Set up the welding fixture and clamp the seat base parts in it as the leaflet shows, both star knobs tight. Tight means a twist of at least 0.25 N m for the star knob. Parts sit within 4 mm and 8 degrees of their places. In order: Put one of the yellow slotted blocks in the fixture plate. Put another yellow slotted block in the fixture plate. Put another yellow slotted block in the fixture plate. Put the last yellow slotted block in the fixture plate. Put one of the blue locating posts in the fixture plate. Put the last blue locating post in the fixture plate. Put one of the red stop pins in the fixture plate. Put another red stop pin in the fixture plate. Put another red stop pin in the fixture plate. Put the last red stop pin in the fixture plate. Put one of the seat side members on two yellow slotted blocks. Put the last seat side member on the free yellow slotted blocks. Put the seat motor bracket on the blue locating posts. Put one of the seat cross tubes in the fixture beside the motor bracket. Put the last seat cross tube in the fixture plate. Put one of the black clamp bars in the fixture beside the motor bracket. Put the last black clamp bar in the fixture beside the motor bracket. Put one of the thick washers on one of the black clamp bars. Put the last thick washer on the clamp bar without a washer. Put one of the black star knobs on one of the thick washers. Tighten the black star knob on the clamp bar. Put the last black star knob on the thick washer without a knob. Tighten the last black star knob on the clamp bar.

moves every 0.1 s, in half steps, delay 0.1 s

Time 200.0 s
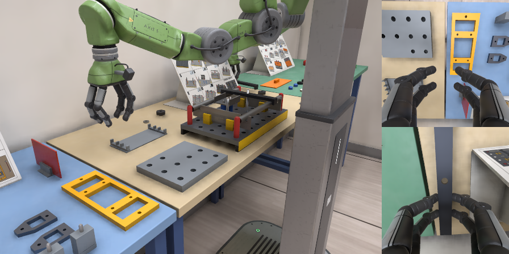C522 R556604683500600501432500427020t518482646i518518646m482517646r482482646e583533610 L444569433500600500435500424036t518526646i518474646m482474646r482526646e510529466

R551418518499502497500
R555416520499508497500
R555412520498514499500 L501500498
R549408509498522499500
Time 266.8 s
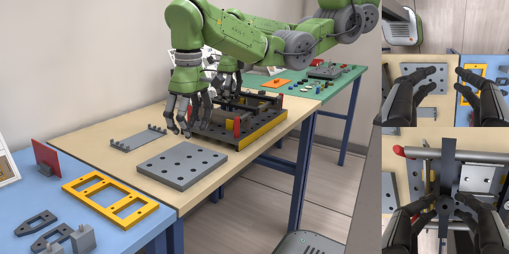C522 R530580516500600500548500588036t519475647i518526646m482526646r482474646e606525530 L493569414500600500435500424036t518526646i518474646m482474646r482526646e559530447

R502498501499398502500
R504498500500398500500
R504498502500402500500
R502498501500436500500
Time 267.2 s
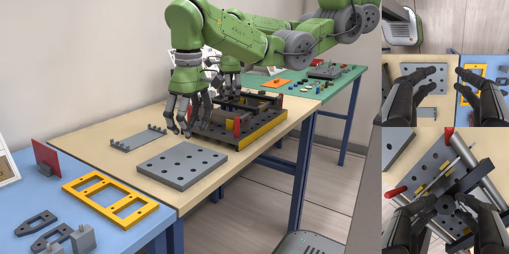C522 R530580516500600500482500598036t519475647i518526646m482526646r482474646e606522530 L493569414500600500435500424036t518526646i518474646m482474646r482526646e559530447

R503498499500478500500
hold
R504500502
R504500502t500503500i500498500m500498500r500502500
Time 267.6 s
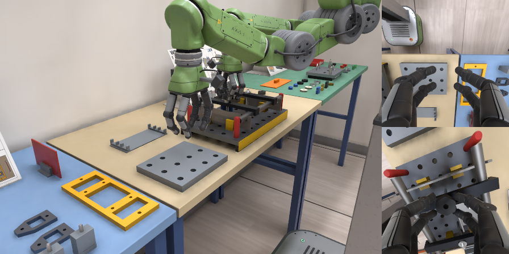C522 R529580516500600500447500585036t519475647i518526646m482526646r482474646e606520530 L493569414500600500435500424036t518526646i518474646m482474646r482526646e559530447

Rt500508500i500493500m500492500r500507500
Rt500512500i500489500m500488500r500511500
Rt500511500i500488500m500488500r500511500
Rt500503499i500497499m500497499r500504499
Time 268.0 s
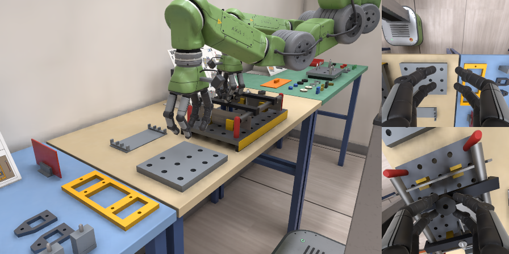C522 R530580516500600500447500585024t519481647i518521647m482520647r482480646e606520530 L493569414500600500435500424036t518526646i518474646m482474646r482526646e559530447

Rt500509496i500487495m500489495r500509496
Rt500516492i500477489m500479490r500518491
Rt500518491i500476488m500478489r500519490
Rt500519491i500474487m500476488r500521490
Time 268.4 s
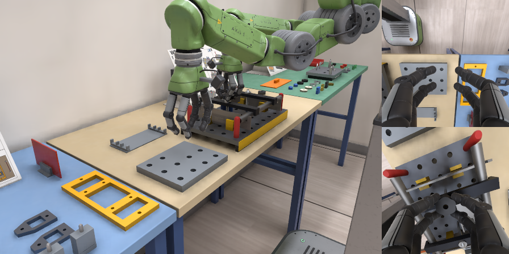C522 R529580516500600500447500585019t519483647i518519646m482516646r482486645e606520530 L493569414500600500435500424036t518526646i518474646m482474646r482526646e559530447

Rt499518491i500476488m500478489r500519491
Ri500475488m500477489r500520491
Rt499520490i500472486m500474487r500523489
R504496500500504500500t499516493i500478490m500481491r500516493
R504496500500540500500
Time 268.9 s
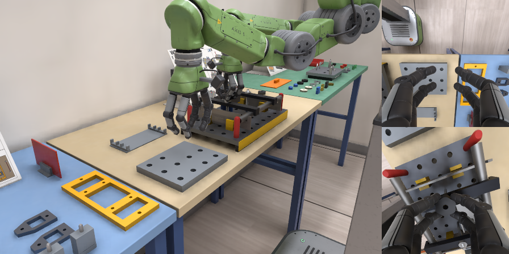C522 R529580516500600500447500585018t519484646i518518645m482515645r482487644e606521530 L493569414500600500435500424036t518526646i518474646m482474646r482526646e560530447

R504496500500580500500t499517492i500476489m500479490r500517492
R504496500500598500500t499519491i500473487m500476488r500521490
R504496502500602500500t499522489i500470485m500473486r500524488
R504496502502602501500t499523489i500469484m500471485r500525487
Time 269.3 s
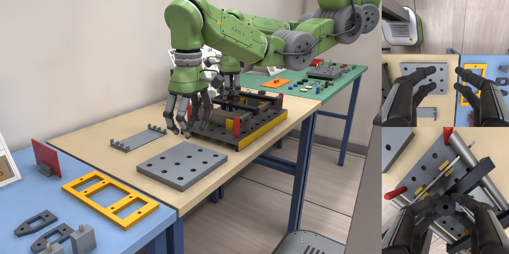C522 R529580516501600500494500600018t519484646i518518645m482515645r482487644e606523530 L493569414500600500435500424036t518526646i518474646m482474646r482526646e560530447

R504496502502602501500t499523488
R504496502500604500500
R504496502500604500500
R504496502502602501500
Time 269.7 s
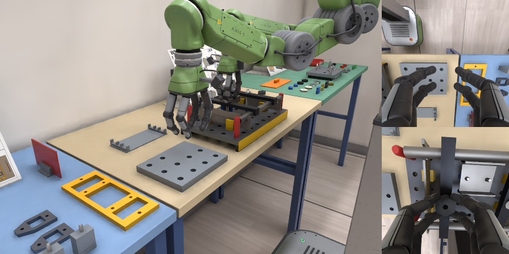C522 R529580516500600500566500575017t519484646i518517645m482514645r482486644e605526530 L493569414500600500435500424036t518526646i518474646m482474646r482526646e560530447

R505496502502602501500
R505496502500602500500
R505496502500602500500
R505496502500602500500
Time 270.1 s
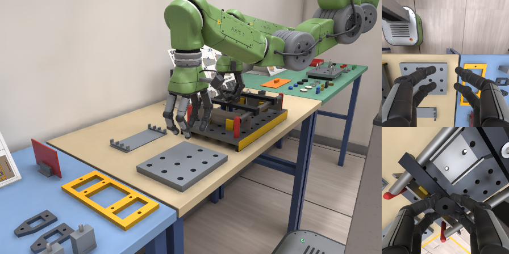C522 R529580516500600500600500507017t519484646i518517645m482514645r482486644e605529530 L493570414500600500435500424036t518526646i518474646m482474646r482526646e560530447

R507496503500602500500
R507496503500602500500
R507496503500604500500
R507496503500604500500
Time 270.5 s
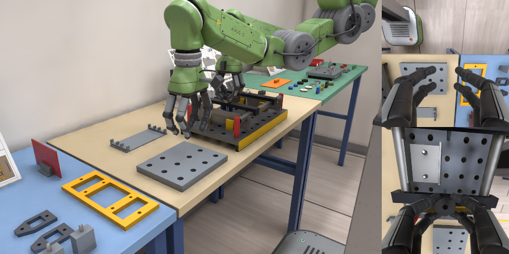C522 R529581516500600500576500436017t519484646i518517645m482514645r482486644e605532529 L493570414500600500435500424036t518526646i518474646m482474646r482526646e560530447

R508496501500604500500
R508496501500602500500
R508496501498602499500
R508496501498602499500
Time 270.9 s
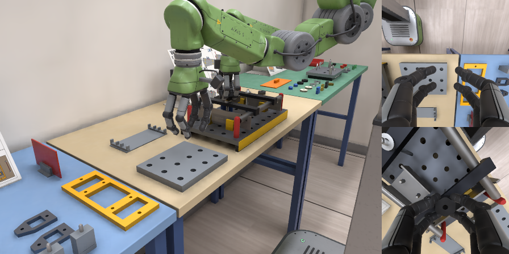C522 R529581516499600500508500400017t519484646i518517645m482515645r482486644e604535529 L493570414500600500435500424036t518526646i518474646m482474646r482526646e560530447

R509496500500602500500
R509496500500602500500
R509496500500602500500
R507496499498602499500i501469484m501472485r501524488
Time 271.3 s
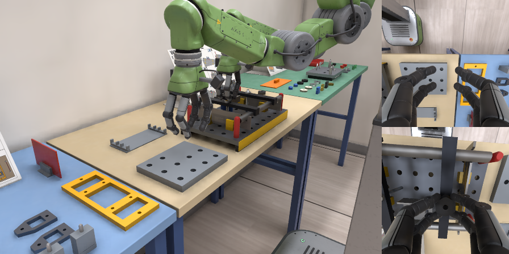C522 R529581516499600500436500423017t519484645i518517645m482515645r482487644e604537529 L493569414500600500435500424036t518526646i518474646m482474646r482526646e560530447

R507496499498604499500
R507496499500602500500i501469483m501472485r501524488
R507496499500602500500
R505496498500602500500
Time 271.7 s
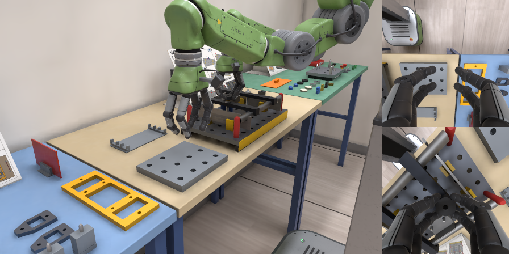C522 R529581516500600500400500491017t519485645i518517645m482515645r482487644e603539529 L493569414500600500435500424036t518526646i518474646m482474646r482526646e560530447

R505496498500598500500
R505496498500564500500i501469483m501472485r501524488
Ri501469483m501472485r501524488
Ri501469483m501472485r501524488
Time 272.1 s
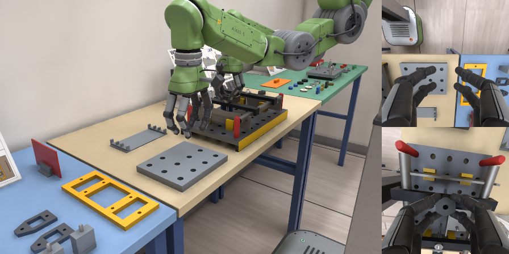C522 R529581516500600501416500553017t519484645i518517645m482515645r482487644e603540529 L493569414500600500435500424036t518526646i518474646m482474646r482526646e560530447

Ri501469483m501472485r501524488
Rt499519491i501474487m501477488r501519491
R504496500t499507497i500490496m500491496r500508497
R504498500497494501500t500499500i500500501m500501500r500499500
R504498500497460501500t500499500i500501500
R504498500500420500500t500498500i500501500m500501500r500499500
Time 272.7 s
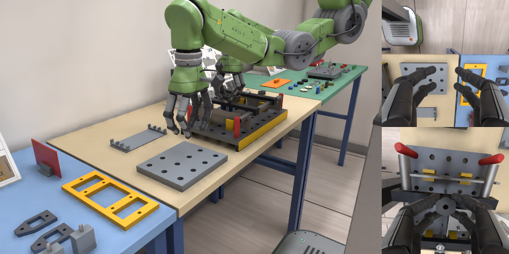C522 R529581516500600500413500550020t520483646i518519646m482516645r482485645e603540529 L493569414500600500435500424036t518526646i518474646m482474646r482526646e560530447

R503498499500402500500t500498500i500501499m500501500r500498500
R503498499500398500500t500495500i500503499m500505500r500494500
R504500500500398500500t499493501i500506500m500509501r500491501
R503500499500398500500i500507500m500510500r500491501
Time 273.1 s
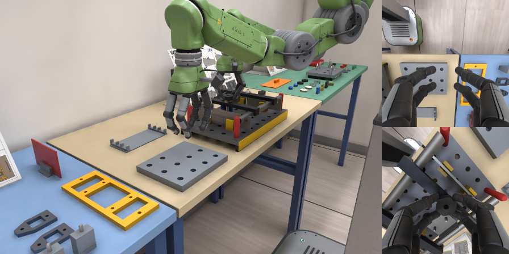C522 R530581516500600500402500479027t520479646i518523646m482519646r482481645e603539529 L493569414500600500435500424036t518526646i518474646m482474646r482526646e559530447

R503498499500396500500i500504501m500509501r500494502
R504498500502398501500i500500501m500503501
R504498502502398501500t500499500m500499501
R502498501500398500500m500498500
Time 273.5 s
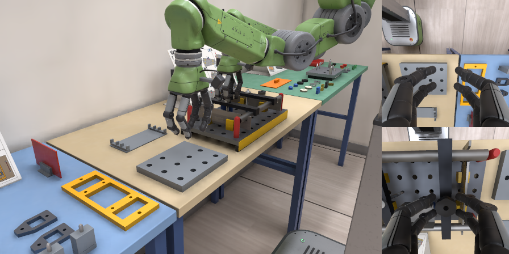C522 R530581516500600500445500416036t519475647i518527647m482528647r482474647e603538529 L493569414500600500435500424036t518526646i518474646m482474646r482526646e559530447

R502498501500398500500
R502498501500398500500
R504498500500398500500
R504498500500398500500
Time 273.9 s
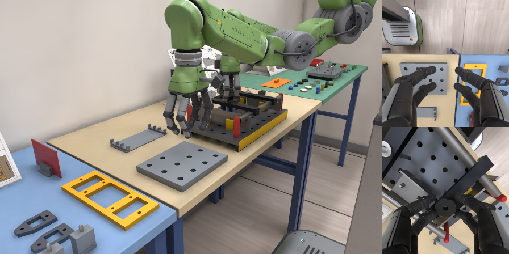C522 R529581516500600500520500402036t519474647i518526647m482526647r482474647e604536529 L493569414500600500435500424036t518526646i518474646m482474646r482526646e559530447

R504498500500398500500
R504500502500398500500
R502498501500398500500
R502498501500398500500
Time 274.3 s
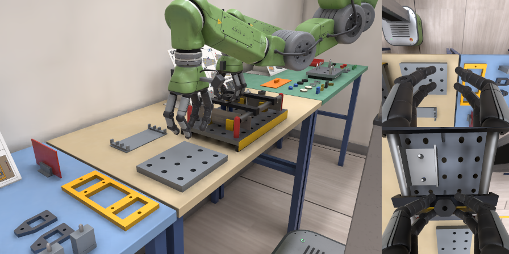C522 R530581516500600500583500445036t519474647i518526647m482526647r482474647e604533529 L493569414500600500435500424036t518526646i518474646m482474646r482526646e559530447

R504498500499398502500
R504498500499398502500
R502498501500398500500
R502498501500398500500
